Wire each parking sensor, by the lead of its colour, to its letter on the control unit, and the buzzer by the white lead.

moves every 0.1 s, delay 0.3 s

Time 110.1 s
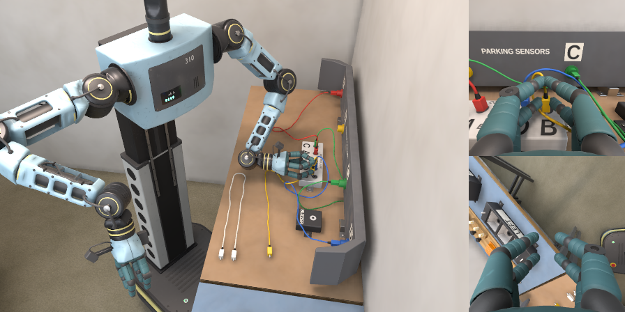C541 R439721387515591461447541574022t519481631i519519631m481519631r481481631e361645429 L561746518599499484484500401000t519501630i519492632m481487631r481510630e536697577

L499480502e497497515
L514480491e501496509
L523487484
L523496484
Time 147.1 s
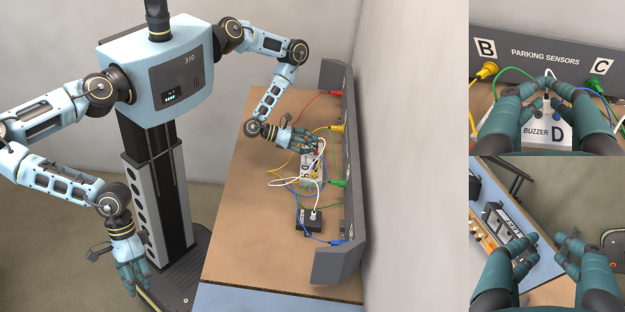C541 R439721387515591461447541574022t519481631i519519631m481519631r481481631e361645429 L566737536598514484485492401000t519502630i519493632m481488630r481511630e547677589

L501504501504500495500
L500501501
hold
hold
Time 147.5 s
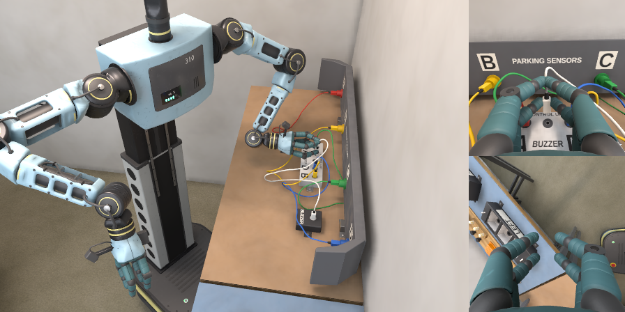C541 R439720387515591461447541574022t519481631i519519631m481519631r481481631e361645429 L568740537599501484484504401000t519502630i519493632m481488630r481511630e545683587

L499507500498500499500e495507499
L499513499497500497500e491514498
L499515500e490515499
L500512501e492511500
L500509501e494507502
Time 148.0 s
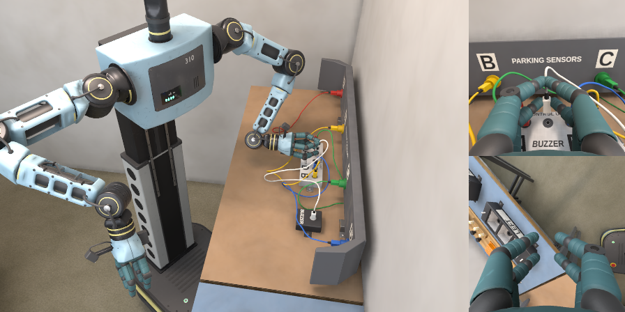C541 R439720387515591461447541574022t519481631i519519631m481519631r481481631e361645429 L568742536599499484484503401000t519502630i519493632m481488630r481511630e543685587

L499508501e494506501
L499508501
L499508501
L499509501
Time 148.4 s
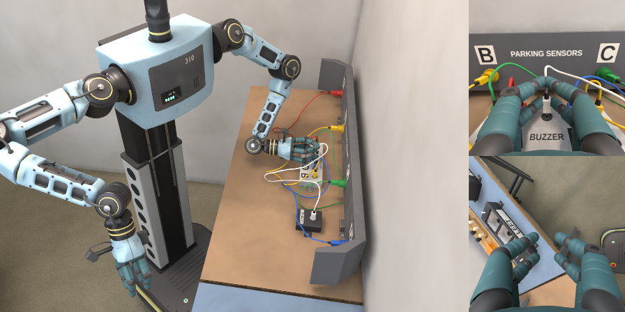C541 R439720387515591461447541574022t519481631i519519631m481519631r481481631e361645429 L568746536599498484484502401000t519502630i519493632m481488630r481511630e540689587

L499510501
L500512501
L501511501
hold
